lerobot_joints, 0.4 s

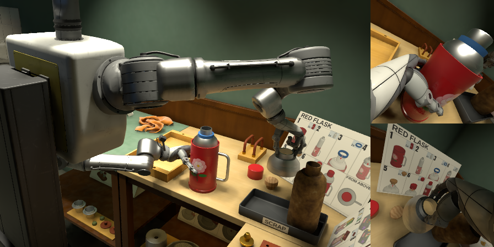R joints 81 62 -96 88 -123 68 -79, 683 -352 208, 1 0 -100, 71 -70 0, 48, tips 13 19 134, 26 84 135, 6 82 135, -11 46 60. L joints 6 14 -47 94 -19 -16 111, 549 -73 101, 19 -92 -34, -98 -20 0, 104, tips 9 11 132, 25 -111 134, 7 -111 136, -11 -109 132. Torso joints 849. Base. Camera -387 -760 752, 71 59 -38, 65 -76 3
{"right_j1.pos": 81.3, "right_j2.pos": 62.1, "right_j3.pos": -96.0, "right_j4.pos": 88.3, "right_j5.pos": -123.3, "right_j6.pos": 67.6, "right_j7.pos": -78.5, "right_grip.pos": 47, "right_thumb_x.pos": 13.3, "right_thumb_y.pos": 18.7, "right_thumb_z.pos": 134.1, "right_index_x.pos": 26.1, "right_index_y.pos": 83.9, "right_index_z.pos": 135.3, "right_middle_x.pos": 6.4, "right_middle_y.pos": 82.4, "right_middle_z.pos": 135.3, "right_ring_x.pos": -11.1, "right_ring_y.pos": 46.2, "right_ring_z.pos": 60.2, "left_j1.pos": 6.2, "left_j2.pos": 13.6, "left_j3.pos": -47.2, "left_j4.pos": 94.1, "left_j5.pos": -18.6, "left_j6.pos": -16.3, "left_j7.pos": 111.3, "left_grip.pos": 100, "left_thumb_x.pos": 8.6, "left_thumb_y.pos": 11.4, "left_thumb_z.pos": 132.1, "left_index_x.pos": 25.4, "left_index_y.pos": -110.8, "left_index_z.pos": 134.3, "left_middle_x.pos": 7.0, "left_middle_y.pos": -110.6, "left_middle_z.pos": 135.7, "left_ring_x.pos": -10.5, "left_ring_y.pos": -109.4, "left_ring_z.pos": 132.0, "t1.pos": 849.5, "forward.pos": 0.0, "left.pos": 0.0, "turn_left.pos": 0.0}

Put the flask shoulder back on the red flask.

{"right_j1.pos": 89.9, "right_j2.pos": 66.5, "right_j3.pos": -95.2, "right_j4.pos": 101.8, "right_j5.pos": -119.7, "right_j6.pos": 68.5, "right_j7.pos": -86.8, "right_grip.pos": 32, "right_thumb_x.pos": 17.3, "right_thumb_y.pos": 64.7, "right_thumb_z.pos": 117.1, "right_index_x.pos": 23.0, "right_index_y.pos": 58.2, "right_index_z.pos": 129.2, "right_middle_x.pos": 6.0, "right_middle_y.pos": 58.9, "right_middle_z.pos": 127.9, "right_ring_x.pos": -11.0, "right_ring_y.pos": 45.7, "right_ring_z.pos": 60.5, "left_j1.pos": 6.2, "left_j2.pos": 13.6, "left_j3.pos": -47.2, "left_j4.pos": 94.1, "left_j5.pos": -18.7, "left_j6.pos": -16.4, "left_j7.pos": 111.3, "left_grip.pos": 88, "left_thumb_x.pos": 7.6, "left_thumb_y.pos": -29.5, "left_thumb_z.pos": 133.1, "left_index_x.pos": 23.2, "left_index_y.pos": -73.2, "left_index_z.pos": 136.3, "left_middle_x.pos": 5.2, "left_middle_y.pos": -90.7, "left_middle_z.pos": 135.1, "left_ring_x.pos": -10.4, "left_ring_y.pos": -101.4, "left_ring_z.pos": 133.2, "t1.pos": 849.3, "forward.pos": 0.0, "left.pos": 0.0, "turn_left.pos": 0.0}
